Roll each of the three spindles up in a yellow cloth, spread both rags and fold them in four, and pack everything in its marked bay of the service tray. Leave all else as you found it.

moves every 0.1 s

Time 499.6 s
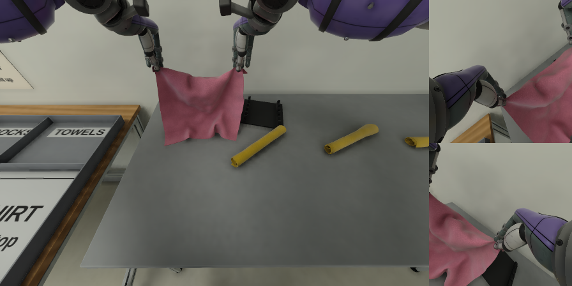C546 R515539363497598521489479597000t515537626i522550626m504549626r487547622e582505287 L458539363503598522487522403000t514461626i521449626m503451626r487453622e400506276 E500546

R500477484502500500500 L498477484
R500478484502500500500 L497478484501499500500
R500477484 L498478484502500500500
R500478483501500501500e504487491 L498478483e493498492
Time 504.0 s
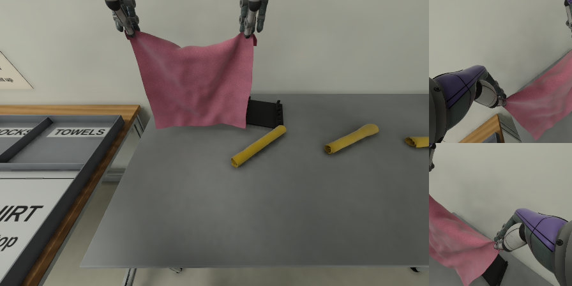C546 R515516346496596527489472595000t515537626i522550626m504549626r487547622e587496279 L456516346504596527488527405000t514461626i521449626m503451626r487453622e393503267 E500546

hold
hold
hold
hold
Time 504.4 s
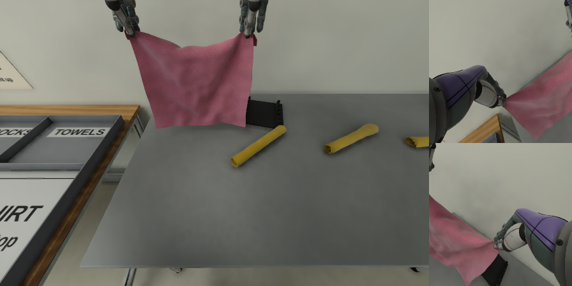C546 R515516346496596527489472595000t515537626i522550626m504549626r487547622e587496279 L456516346504596527488527405000t514461626i521449626m503451626r487453622e393503267 E500546

hold
hold
hold
hold
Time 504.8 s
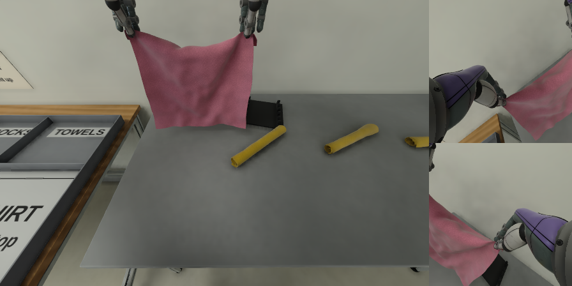C546 R515516346496596527489472595000t515537626i522550626m504549626r487547622e587496279 L456516346504596527488527405000t514461626i521449626m503451626r487453622e393503267 E500546

hold
hold
B500499500
B499497500
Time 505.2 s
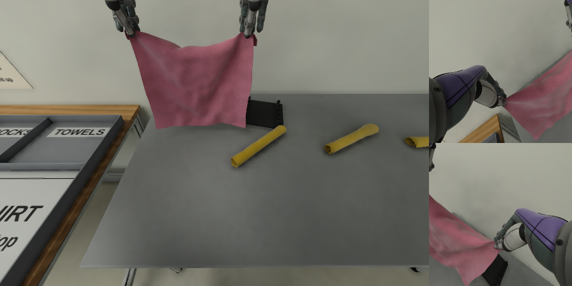C546 R515516346496596527489472595000t515537626i522550626m504549626r487547622e587496279 L456516346504596527488527405000t514461626i521449626m503451626r487453622e394503267 E500546

B498495500
B497492500
B496489500
B495487500
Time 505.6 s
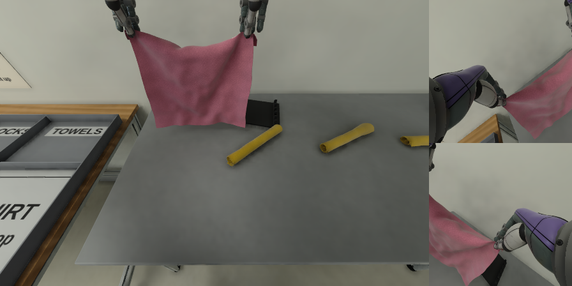C546 R515516346496596527489472595000t515537626i522550626m504549626r487547622e586496279 L456516346504596527488527405000t514461626i521449626m503451626r487453622e393503267 E500546

B494485500
B493483500
B492480500
B491477500
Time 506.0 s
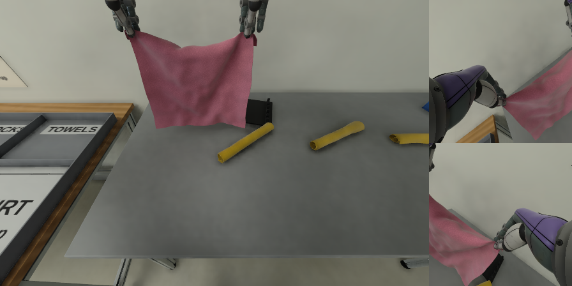C546 R515516346497596527489472595000t515537626i522550626m504549626r487547622e586496280 L456516346504596527488527405000t514461626i521449626m503451626r487453622e392503268 E500546

B490475500
B489474500
B489472500
B489471499
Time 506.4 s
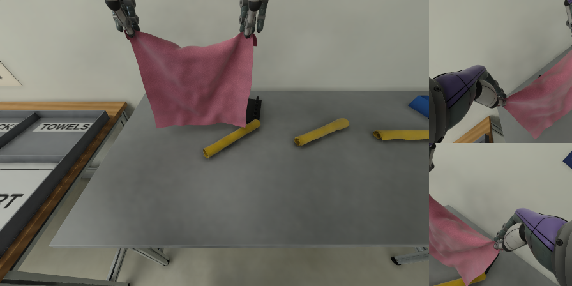C546 R515516346496596528489472595000t515537626i522550626m504549626r487547622e585496280 L456516346504596527488528405000t514461626i521449626m503451626r487453622e392503268 E500546

B488469499
B487467500
B486465500
B486464500
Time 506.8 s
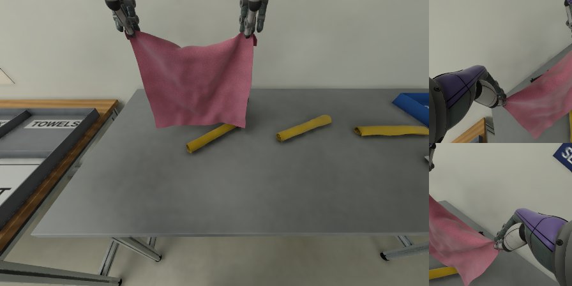C546 R515516346496596527489472595000t515537626i522550626m504549626r487547622e587496279 L456516346504596527488527405000t514461626i521449626m503451626r487453622e393503267 E500546

B485463500
B485461500
B485461500
B484460500
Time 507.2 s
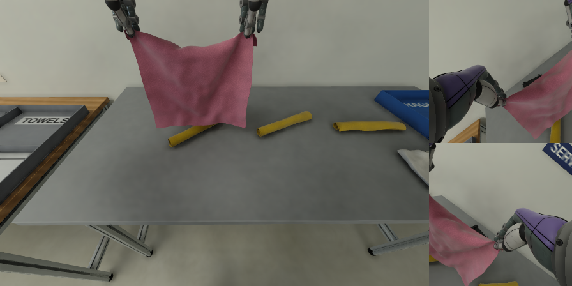C546 R515516346496596527489472595000t515537626i522550626m504549626r487547622e585496280 L456516346504596527488527405000t514461626i521449626m503451626r487453622e391503268 E500546

B484460500
B484460499
B484459500
B484458500
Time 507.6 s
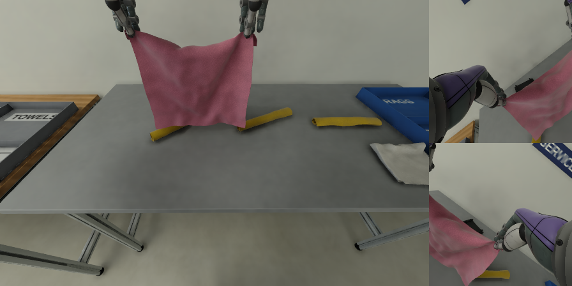C546 R515516346496596527489472595000t515537626i522550626m504549626r487547622e587496279 L456516346504596527488527405000t514461626i521449626m503451626r487453622e394503267 E500546

B484459500
B483459499
B484459500
B484459500
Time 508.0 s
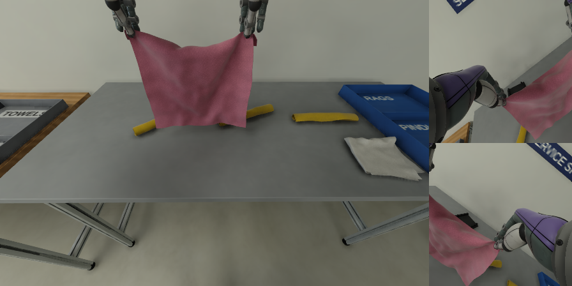C546 R515516346496596528489472595000t515537626i522550626m504549626r487547622e585496280 L456516346504596527488528405000t514461626i521449626m503451626r487453622e391503268 E500546

B484459500
B484460499
B485462500
B486464500
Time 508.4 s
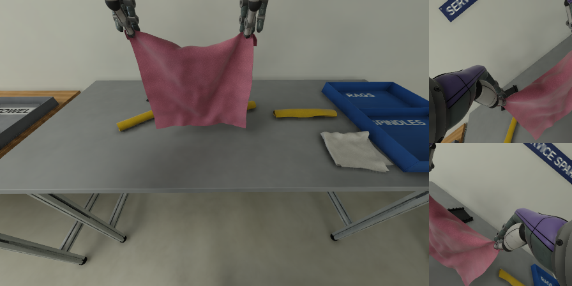C546 R515516346496596528489472595000t515537626i522550626m504549626r487547622e585496280 L455516346504596527488528405000t514461626i521449626m503451626r487453622e391503268 E500546

B486464500
B486465500
B487466500
B488469500
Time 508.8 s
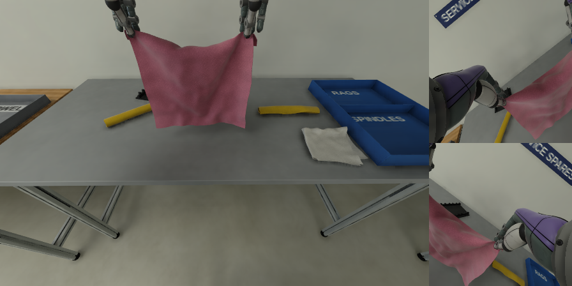C546 R515516346496596528489472595000t515537626i522550626m504549626r487547622e585496280 L455516346504596527488528405000t514461626i521449626m503451626r487453622e391503268 E500546

B488470500
B489472500
B490474499
B490476499
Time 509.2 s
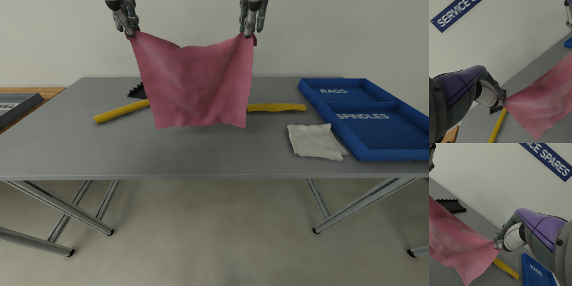C546 R515516346496596528489472595000t515537626i522550626m504549626r487547622e587496279 L456516346504596527488527405000t514461626i521449626m503451626r487453622e393503267 E500546

B491478500
B492480500
B493482500
B494484500
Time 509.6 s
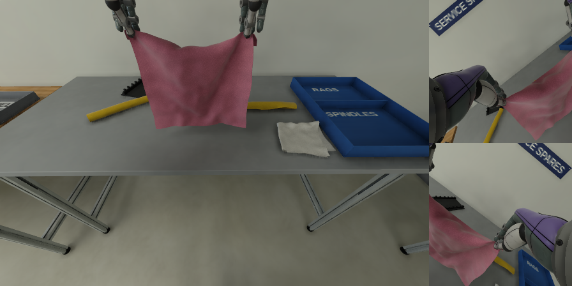C546 R515516346496596528489472595000t515537626i522550626m504549626r487547622e587496279 L455516346504596527488527405000t514461626i521449626m503451626r487453622e393503267 E500546

B495487500
B496490500
B497492500
B498494500
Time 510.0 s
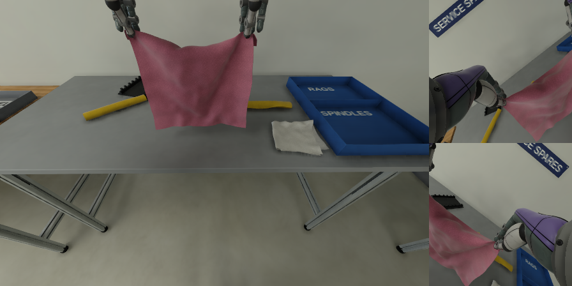C546 R515516346496596528489472595000t515537626i522550626m504549626r487547622e586496279 L456516346504596527488527405000t514461626i521449626m503451626r487453622e393503267 E500546

hold
hold
hold
hold
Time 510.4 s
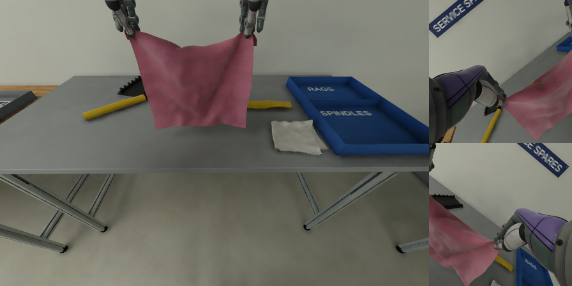C546 R515516346496596527489472595000t515537626i522550626m504549626r487547622e587496279 L456516346504596527488527405000t514461626i521449626m503451626r487453622e394503267 E500546

hold
hold
hold
hold
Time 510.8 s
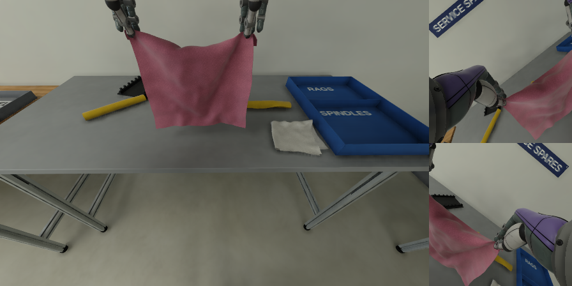C546 R515516346496596527489472595000t515537626i522550626m504549626r487547622e587496279 L456516346504596527488527405000t514461626i521449626m503451626r487453622e394503267 E500546

hold
hold
hold
hold
R503501496498500500500 L502501496498500500500
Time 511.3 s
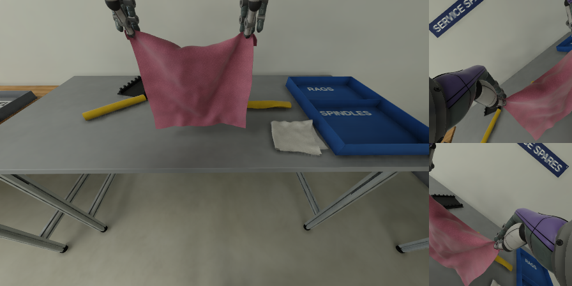C546 R515516346496596527489473596000t515537626i522550626m504549626r487547622e587496279 L456516346504596527488527405000t514461626i521449626m503451626r487453622e394503267 E500546

R506503490496500500500 L504503490496500501500e501503503
R510504484494500499500e508504497 L508504484495499501500e503503505
R513505480493501499500e509508498 L509505480493499501500
R514506479492501499500e510507496 L510506479492499501500
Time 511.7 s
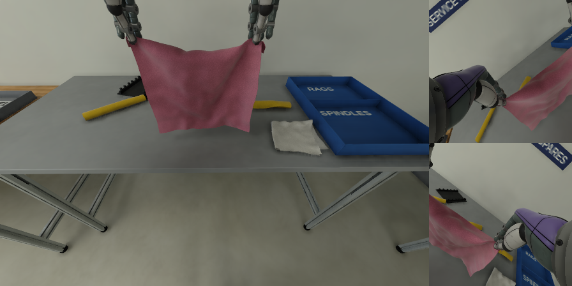C546 R519518339497598519490481598000t515537626i522550626m504549626r487547622e590498278 L459518339502598519488519403000t514461626i521449626m503451626r487453622e394503268 E500546

R514506479491501499500 L510506478492499501500
R513506477491501498500 L510506478491499501500
R512506477492501499500 L509506478491499501500
R510507478492500499500 L508507478492499501500e504502506
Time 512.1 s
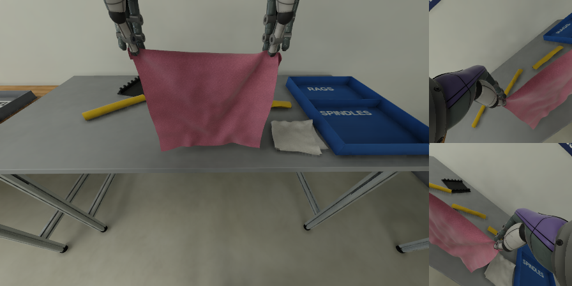C546 R525521329499600507491493599000t515537626i522550626m504549626r487547622e594499275 L463521329501600507490507401000t514461626i521449626m503451626r487453622e396501269 E500546

R510508478492500499500 L509508477492500501500e503504506
R510509477491501499500 L509509477492500501500
R510508477491501499500 L508509477492500501500
R510508477492500499500 L508508477492499501500
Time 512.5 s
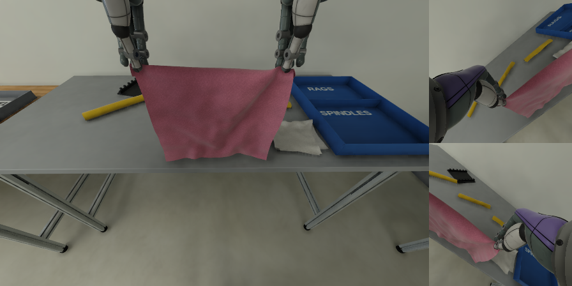C546 R529524319500600495491505599000t515539625i522550626m504547625r487547622e598500272 L466524319500600496490496401000t514461626i521449626m503451626r487453622e397502271 E500546

R510509477492500499500 L508509477491499501500
R508512480492500499500 L507511480492500501500
R506515484493501499500 L506515484494500501500
R503520490495501500500e505505497 L503520491495500500500
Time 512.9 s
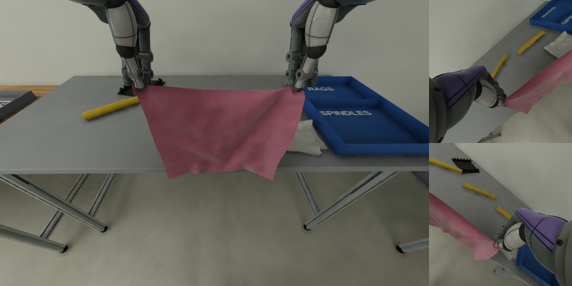C546 R532530310501599486492515599000t514540625i522550626m504547625r487547622e601502270 L469530311498599486491486401000t514461626i521449626m503451626r487453622e398501272 E500546

R501524497497500500500e505508499 L501524497496500500500
R500522507e502508502 L500522506
R500518515 L500518515500500500500
R500513521501500500500 L500513521502500500500
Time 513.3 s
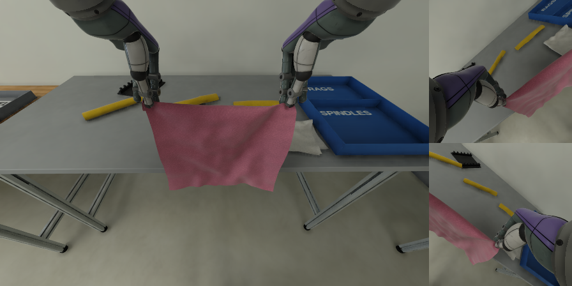C546 R532538314501599484492516598000t514541625i522550626m504547625r487547622e602505270 L469538314498599484491484402000t514461626i521449626m503451626r487453622e398505274 E500546

R500512523502500500500 L500512523503500500500
R501511524503500500500 L500511524503500500500e503504505
R500510525503500501500 L500511525503500499500
R500511525503500501500 L500511525503500499500
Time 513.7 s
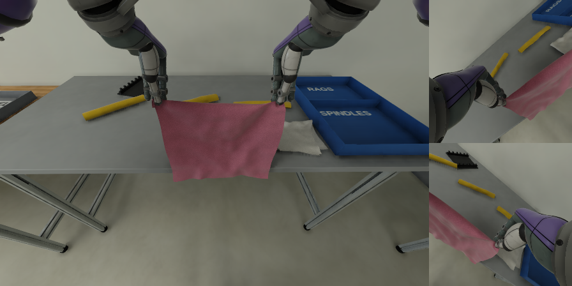C546 R532543323501599487491513599000t514541625i522550626m504547625r487547622e601508274 L469543323499599487491487401000t514461626i521449626m503451626r487453622e399508276 E500546

R500513525503500500500 L500513524
R501515523503500500500 L500515523502500500500
R500517521 L500517522503500500500
R500518520502500500500 L500518520
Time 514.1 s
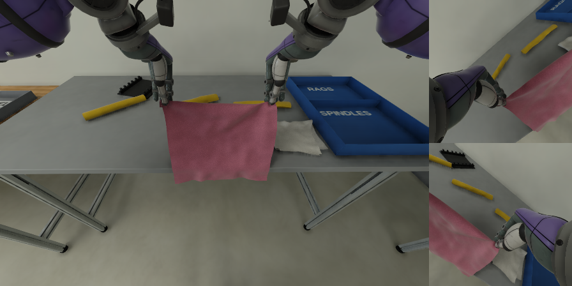C546 R532550334501599490491510599000t514541625i522550626m504547625r487547622e599512277 L469550334499600490491490401000t514461626i521449626m503451626r487453622e401512279 E500546

R500519519502500500500 L500518519502500500500
R500519519503500500500 L500519519502500500500
R501519520e497506505 L500520519502500500500e505506505
R501519520502500500500 L500520520502500499500
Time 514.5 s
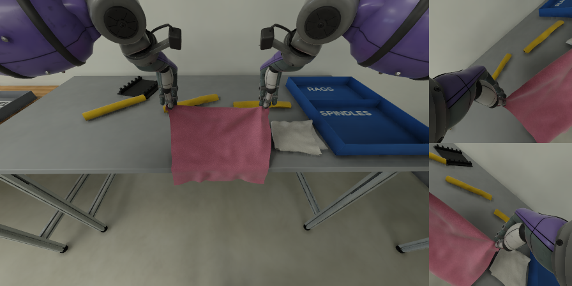C546 R533558343501600492491508599000t514541625i522550626m504547625r487547622e597516279 L469558343499600492491492401000t514461626i521449626m503451626r487453622e403516282 E500546

R500519519502500501500 L500519520502500499500
R500520519502500501500 L500519519502500500500
R500519519502500500500 L500519519502500500500
R500519520502500500500 L500519520502500500500
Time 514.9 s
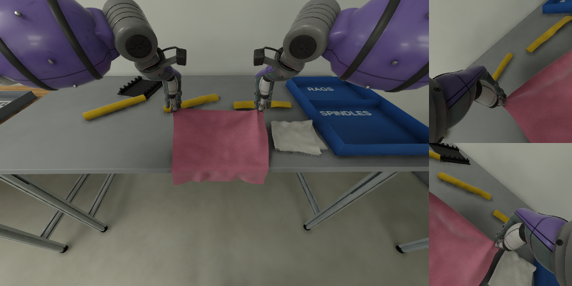C546 R533566351501600495491505599000t514541625i522550626m504547625r487547622e595520282 L469566351499600495490495401000t514461626i521449626m503451626r487453622e405520284 E500546

R500518520502500500500 L500519520502499500500
R500519520502500500500 L500518520503499500500
R501518520 L500517520
R500518520502500500500 L500517520502500499500
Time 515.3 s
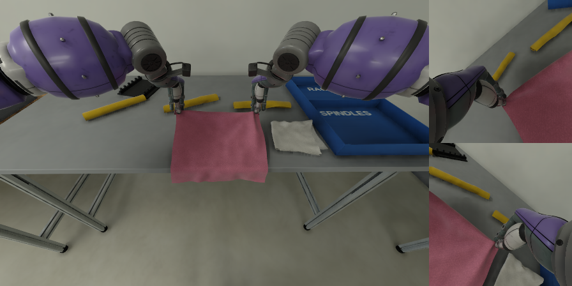C546 R533574360501600497491503600000t514541625i522550626m504547625r487547622e592524286 L469574360499600497491497400000t514461626i521449626m503451626r487453622e409525287 E500546

R500517520e490505507 L500518521
R500517520502500501500 L500518521502500500500
R500517521503500501500 L501517521502500500500
R501517522503501500500 L500516521503500500500
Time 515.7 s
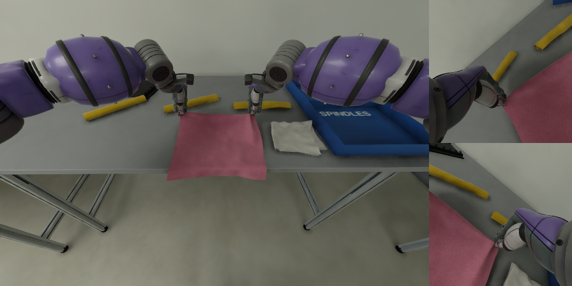C546 R533582369500600500491500600000t514541625i522550626m504547625r487547622e587528289 L469582369500600499491499400000t514461626i521449626m503451626r487453622e413529291 E500546

R501513523503501500500 L500513522504500500500
R500510519503500500500 L500510519
R500507513503500500500 L500507514502500500500
R500503507 L500503507
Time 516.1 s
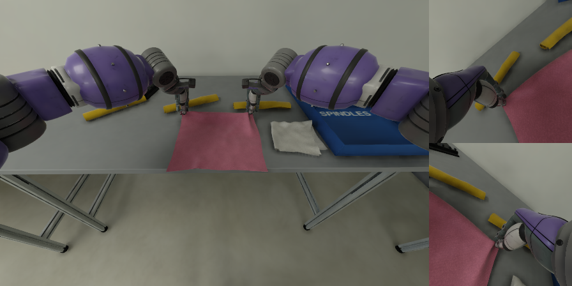C546 R533586376500600503492497600000t514541625i522550626m504547625r487547622e583531291 L469586376500600503491503400000t514461626i521449626m503451626r487453622e418533293 E500546

hold
hold
L500500500
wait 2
R500504498 L500505498
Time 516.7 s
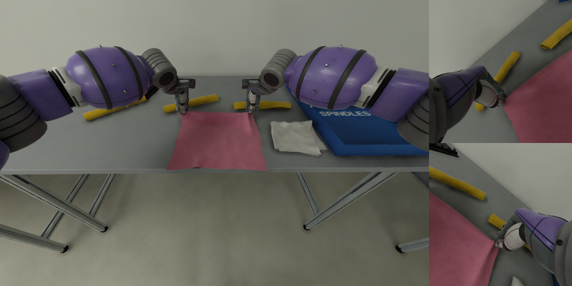C546 R533586376500600504492496600000t514541625i522550626m504547625r487547622e582532292 L469586377500600503491503400000t514461626i521449626m503451626r487453622e418533293 E500546

R500509496 L500509496
R500512496 L500512495
R500511497499500500500 L500511496
R500512497 L500512497499500500500
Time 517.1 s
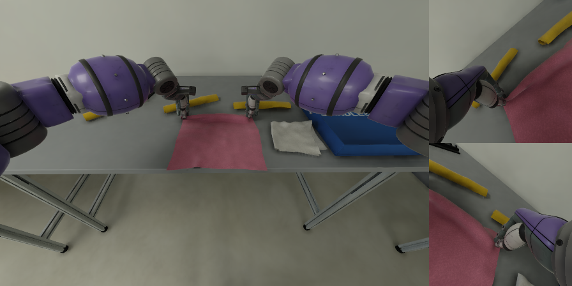C546 R533591375500600503492497600000t514542625i522548625m504548625r487547622e583534291 L469591375500600503491503400000t514461626i521449626m503451626r487453622e417535292 E500546

R500512498499500500500t502509497 L500511498
R501507499499500500500 L500509499499500500500
R500502500
hold
hold
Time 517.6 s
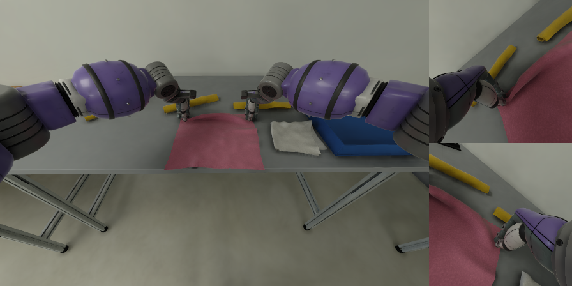C546 R533594374500600502492498600000t514542624i522548625m504548625r487547622e583535291 L469593374500600502491502400000t514461626i521449626m503451626r487453622e417537292 E500546

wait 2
R500497500t502506498i499496499m500500499r500503500 L500501502t502489497i500506498m501501499r500498500
R500494500t501493500i501509502m500511501r499514501 L500501503499500500500t501501498i501495500m500491500r499488501
R500493500t501479500i500522501m499522502r499525501 L500501504t501514499i500483501m500484500r498475502
R500494500t501475500i501527501m500527501r499526501 L500501504t501518499i500478500m500481500r499475501
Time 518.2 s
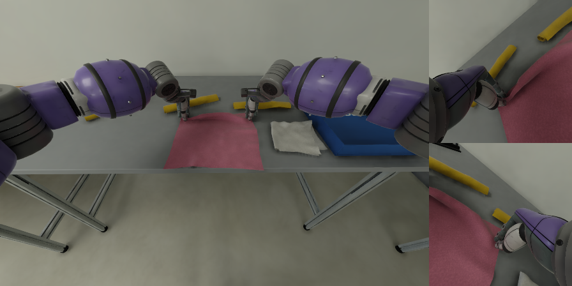C546 R533592374500600502492498600006t514535625i522556627m503558626r487560623e583535291 L469593375500600501491501400004t515464624i521445627m504443625r486441623e418537293 E500546

R500495500i499521499m501519499r501515499 L500500504t500517500i500480498m500485500r501485499
R500495500i499511499r501508499 L500501505t500508500i500484497m500490500
R500494499i499504499 L500500505i500492498
R500494499m500501500 L500500505i500499500
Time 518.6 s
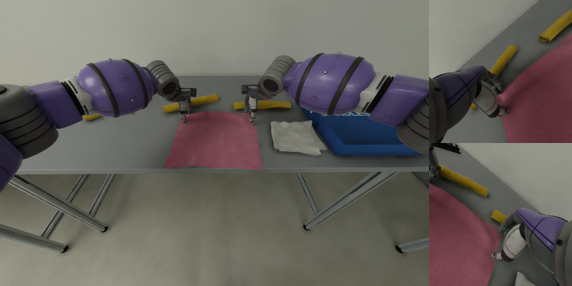C546 R533589374500600502492498600045t515516624i521576626m504577625r487577622e583534291 L469594377500600501491501400039t515480625i521423624m504427625r487426622e420537293 E500546

R500494499 L500500505i500503501
R500495499 L500500505i500504501
R500495498 L500500505
R500495498 L500500506
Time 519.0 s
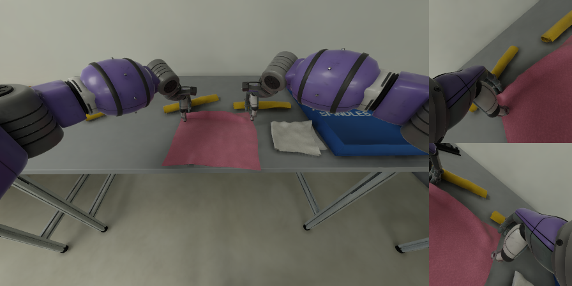C546 R533587373500600502492498600046t515516624i521577625m504577625r487577622e584533291 L469594379500600501491501400038t515480625i521426625m504427625r487426622e422537294 E500546

R500496498 L500501506
R500497498 L500501506
R500498498
hold
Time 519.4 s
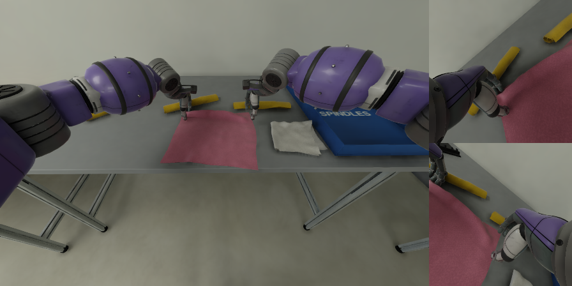C546 R533586373500600502492498600046t515516624i521577625m504577625r487577622e585532290 L469594381500600501491501400038t515480625i521427625m504427625r487426622e424538295 E500546

hold
hold
L500500499t500506499i500495500m500494499r500494500
L500500498t500513499i500489500m500489500r501486500
L500500497501500500500t500517499i500487500m500487500r501482499
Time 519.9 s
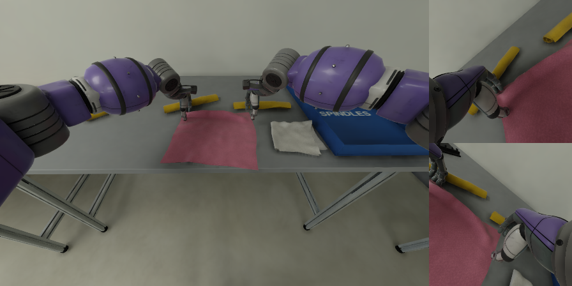C546 R533585372500600502492498600046t515516624i521577625m504577625r487577622e585532290 L469594381500600501491501400048t515485624i521422625m504421625r487421622e423538295 E500546

L500500497t500510500r501484499
L500500496501500500500t500503500r500490498
L500500496r500495499
L500500496501500500500r499502500
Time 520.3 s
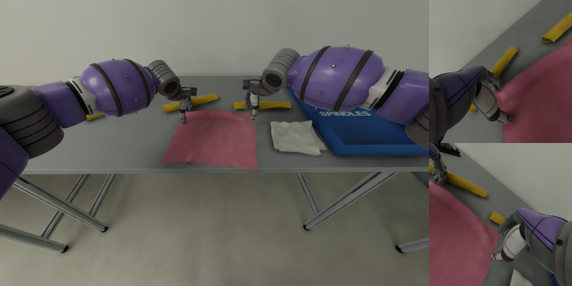C546 R533586372500600502492498600046t515516624i521577625m504577625r487577622e585532290 L469594379500600503491503400066t515495624i521413625m504413625r488405620e421538294 E500546

L500499497r499506501
L501499497501500500500r500507501
L500500497
L500500498
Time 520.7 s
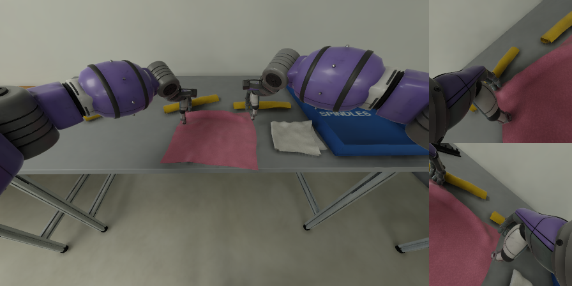C546 R533586372500600502492498600046t515516624i521577625m504577625r487577622e585532290 L469593378500600504491504400066t515494624i521413625m504413625r488411621e420538293 E500546

L500500499
hold
hold
hold
L500494499
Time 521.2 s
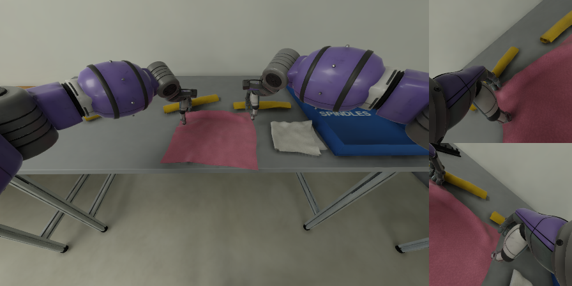C546 R533586372500600502492498600046t515516624i521577625m504577625r487577622e585532290 L469593378500600504491504400066t515494624i521413625m504413625r488412621e420538293 E500546

L499487497
L497483490499501500500
L494484483499502500500
L491487477499503500500
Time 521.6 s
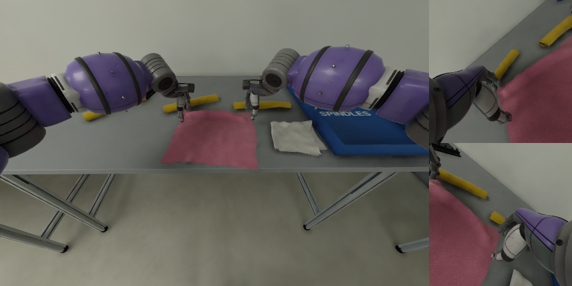C546 R533586372500600502492498600046t515516624i521577625m504577625r487577622e585532290 L468587374500600504490503401066t515494624i521413625m504413625r488412621e415535291 E500546

L490489474498503500500
L491493477498503500500
L494495483
L497498492
